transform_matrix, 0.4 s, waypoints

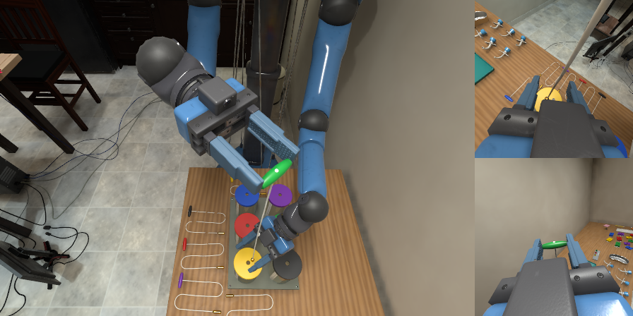R 770 44 1531, 62 78 -9, 78 -63 -1, 49. L 780 42 1093, 49 -62 -62, -78 -62 0, 56. Camera 916 27 1748, -57 -8 -82, -16 99 1
right matrix: 0.060 0.780 0.622 0.770 0.064 -0.625 0.778 0.044 0.996 -0.007 -0.088 1.531; gripper: 0.049
left matrix: 0.383 -0.783 0.489 0.780 -0.484 -0.622 -0.616 0.042 0.787 0.000 -0.617 1.093; gripper: 0.056

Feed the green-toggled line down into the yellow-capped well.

right gripper: 0.039
left matrix: 0.382 -0.784 0.490 0.781 -0.485 -0.621 -0.616 0.042 0.787 -0.002 -0.617 1.093; gripper: 0.000
